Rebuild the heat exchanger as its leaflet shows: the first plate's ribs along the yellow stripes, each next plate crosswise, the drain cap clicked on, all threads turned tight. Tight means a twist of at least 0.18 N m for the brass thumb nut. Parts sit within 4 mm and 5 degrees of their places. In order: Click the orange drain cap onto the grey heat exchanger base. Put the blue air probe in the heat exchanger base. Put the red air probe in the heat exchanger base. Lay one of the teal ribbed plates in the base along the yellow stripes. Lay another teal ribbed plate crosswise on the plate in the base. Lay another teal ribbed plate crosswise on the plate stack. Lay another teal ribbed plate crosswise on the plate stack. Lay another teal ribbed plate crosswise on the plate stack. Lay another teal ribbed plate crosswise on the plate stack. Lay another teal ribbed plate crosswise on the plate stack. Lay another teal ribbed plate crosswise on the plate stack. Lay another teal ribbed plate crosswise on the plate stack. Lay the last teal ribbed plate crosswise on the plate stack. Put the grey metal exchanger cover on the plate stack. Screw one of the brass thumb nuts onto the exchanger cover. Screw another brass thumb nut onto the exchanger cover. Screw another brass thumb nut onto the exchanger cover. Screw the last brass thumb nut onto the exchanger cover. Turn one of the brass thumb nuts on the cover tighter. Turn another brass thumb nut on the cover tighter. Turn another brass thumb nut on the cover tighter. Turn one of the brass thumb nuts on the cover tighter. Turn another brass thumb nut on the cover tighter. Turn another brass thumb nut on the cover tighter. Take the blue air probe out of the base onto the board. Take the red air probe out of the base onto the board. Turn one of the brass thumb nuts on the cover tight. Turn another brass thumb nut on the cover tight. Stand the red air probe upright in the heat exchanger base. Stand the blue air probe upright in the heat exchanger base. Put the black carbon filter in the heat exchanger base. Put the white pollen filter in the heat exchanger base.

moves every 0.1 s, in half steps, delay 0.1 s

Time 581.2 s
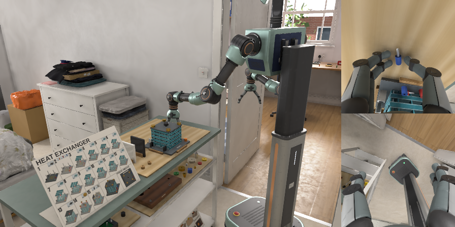C520 R646659748500600499599500487126t500420643i512578644m488579644e685619682 L498683678497600492593500463026t500521646i512476647m488480647e554608627

L502464500i500504500
L502468500i500504499
L502480498
L502492498
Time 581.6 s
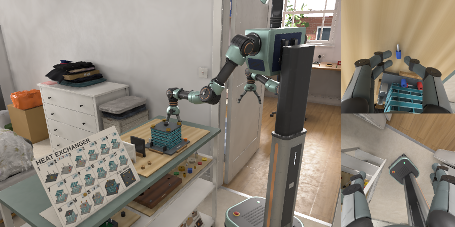C520 R646659748500600499599500487126t500420643i512578644m488579644e685619682 L498677678497600492593500463024t500521646i512479647m488480647e553608625

hold
hold
L501486496t500508500i500492500m500492500
L498474489500502502500t500516500i500484500m500483500
L494476482499506504500t500523500i500477500m500476500
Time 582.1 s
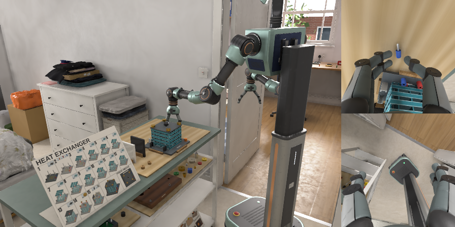C520 R646659748500600499599500487126t500420643i512578644m488579644e685619682 L498676678497600492593500463027t500523646i512478647m488479647e553608624

L491484477499508506500t500526500i500474500m500473500
L488488473498508508500t500528500i500472500m500472500
L488492473497508505500t500528500i500476500m500477500
L488494473497508505500t500520500i500478499m500478499
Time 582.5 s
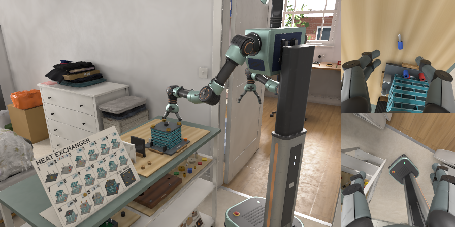C520 R646659748500600499599500487126t500420643i512578644m488579644e685619682 L496672673492599491591503459086t500552646i512449648m488449648e552607618

L488494473498508508500t500513499i500486499m500485499
L488494473498508508500i500492499
L488492473496508507500t500504499
L488492473497510505500t500502500i500499500
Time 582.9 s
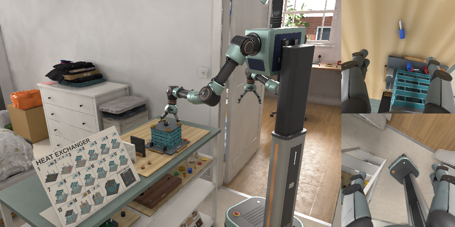C520 R646659748500600499599500487126t500420643i512578644m488579644e685619682 L492671668487599490588507453126t500574646i512427647m488426647e551606613

L486492472497510505500
L488496473496508507500
L488498473496508507500t500499500
L490500473497508505500
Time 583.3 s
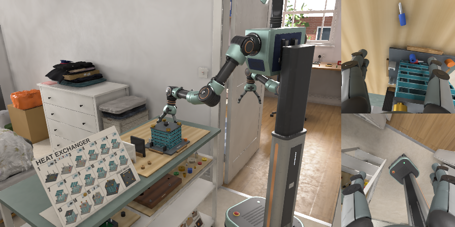C520 R646659748500600499599500487126t500420643i512578644m488579644e685619682 L489670662482598488584509447126t500576646i512426646m488426647e550605608

L490504473497508505500
L490514479499506506500
L495520485499504504500
L500512492
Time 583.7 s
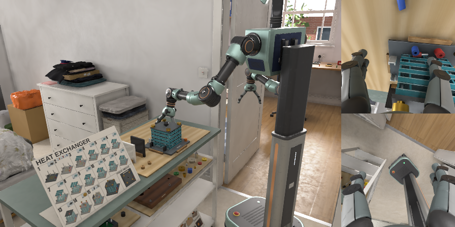C520 R646659748500600499599500487126t500420643i512578644m488579644e685619682 L486672656477596487581512442126t500575646i512426646m488426647e550603604

hold
hold
L500500498
L500504498
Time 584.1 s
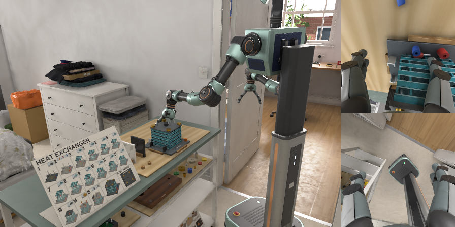C520 R646659748500600499599500487126t500420643i512578644m488579644e685619682 L485674655476596487580512441126t500575646i512426646m488426647e550604603

L500508498
L500506498
L500504498
L502502498
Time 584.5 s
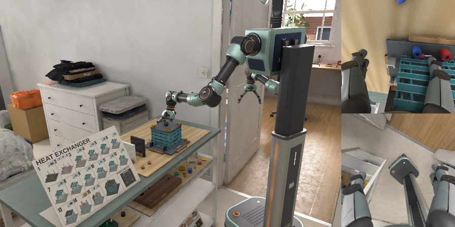C520 R646659748500600499599500487126t500420643i512578644m488579644e685619682 L485676655476596487580512442126t500575645i512426646m488426647e551604604

L502502500
L502502500
hold
L504498501
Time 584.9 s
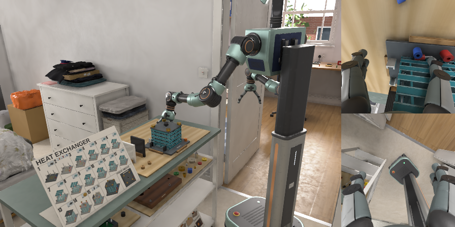C520 R646659748500600499599500487126t500420643i512578644m488579644e685619682 L485677655476596487580512442126t500575645i512426646m488426647e551604605

L506500501
hold
L506498501
L506498501
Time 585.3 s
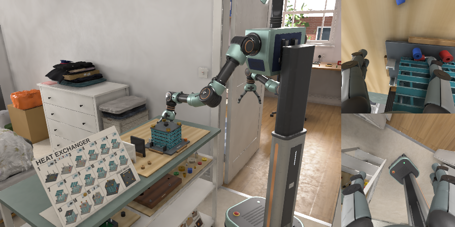C520 R646659748500600499599500487126t500420643i512578644m488579644e685619682 L485677655477596487580512441126t500575645i512426646m488426647e551605605

L506500501
hold
L504498501
hold
hold
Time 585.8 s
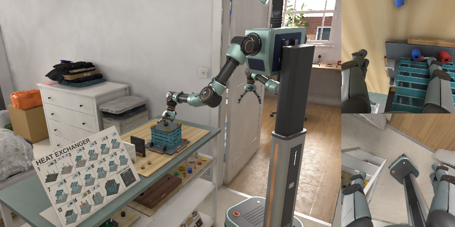C520 R646659748500600499599500487126t500420643i512578644m488579644e685619682 L486677656477596487580512441126t500575645i512426646m488426647e551605605

hold
L502494500
L502490500
L498486502500500500500
L493484503499500496500
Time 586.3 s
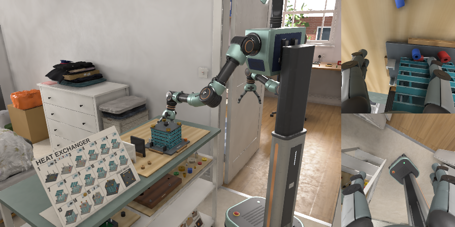C520 R646659748500600499599500487126t500420643i512578644m488579644e685619682 L486676656477596487580512441126t500575645i512426646m488426647e551605605

L486486507500498492500
L479492512500498490500
L472498514499498487500
L472504516499498485500
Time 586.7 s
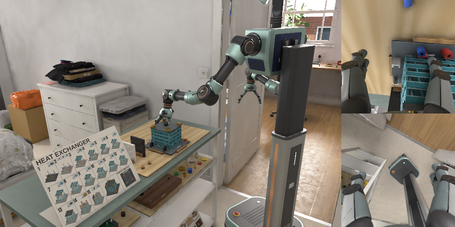C520 R646659748500600499599500487126t500420643i512578644m488579644e685619682 L482674658483598487581506442126t500575645i512426646m488426647e548603609

L470506516501498484500
L472510514501498484500
L479514510499498487500
L487516505498498491500
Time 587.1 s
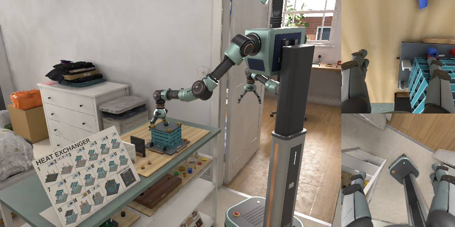C520 R646659748500600499599500487126t500420643i512578644m488579644e685619682 L475676661495599486582496444126t500575645i512426646m488426647e542600622

L493516503
L500516500
L502512498
L503508497500500500500
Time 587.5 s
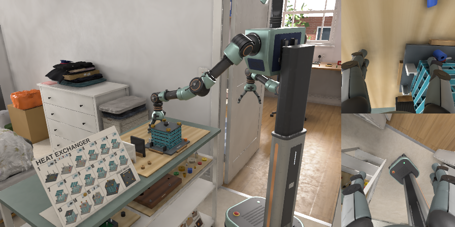C520 R646659748500600499599500487126t500420643i512578644m488579644e685619682 L474681662499599486583493444126t500575645i512426646m488426647e539597631

L505504497
L507500495
L507498495
L505498495
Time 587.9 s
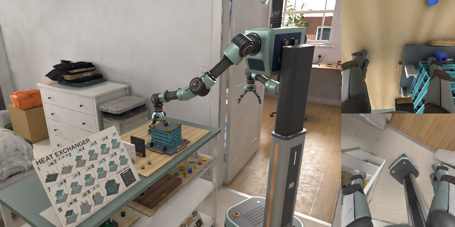C520 R646659748500600499599500487126t500420643i512578644m488579644e685619682 L474682661499599485583493444126t500575645i512426646m488426647e539597631

L507498495
L507496495
L507496495
L507498495
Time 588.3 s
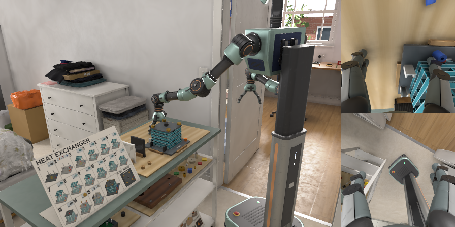C520 R646659748500600499599500487126t500420643i512578644m488579644e685619682 L475682661499599486583493444126t500574646i512426646m488426647e540598629

Lt500502499
hold
L505496497t500503499
hold
Lt500504499
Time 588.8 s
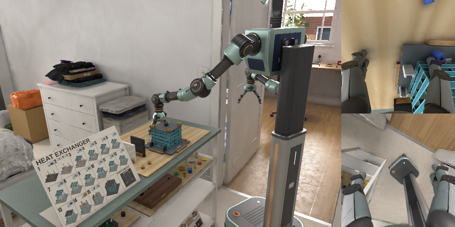C520 R646659748500600499599500487126t500420643i512578644m488579644e685619682 L475682660499599485583493444126t500573646i512426646m488426647e540598629

Lt500504498
Lt500504498
L502498500t500504498
L497496503502500500500
L495494505
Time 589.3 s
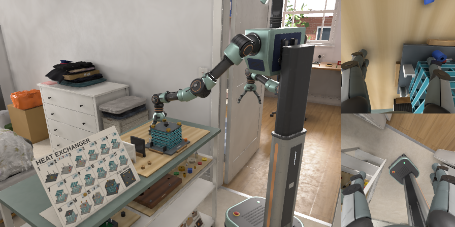C520 R646659748500600499599500487126t500420643i512578644m488579644e685619682 L475682660499599485583493444126t500575646i512426646m488426647e540598629

L494492507t500503499
L499486506
L502480502t500499500
L507474497499500504500t500498501
